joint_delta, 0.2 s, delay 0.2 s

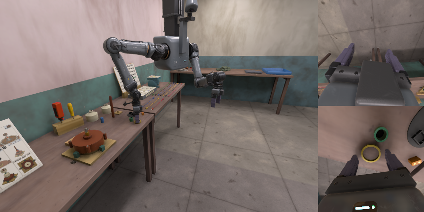R joints 43 109 -129 128 -6 -24 29, 15 -465 829, 0 0 -100, -79 62 0, 78. L joints 24 -10 -40 90 19 -115 27, 461 -44 949, 0 0 -100, 7 -100 0, 94. Torso joints 486. Base. Camera 890 -1097 1374, -65 66 -38, 72 70 -3

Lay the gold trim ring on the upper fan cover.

R466460507478534498512500 L499500500499500501500500 B500500500
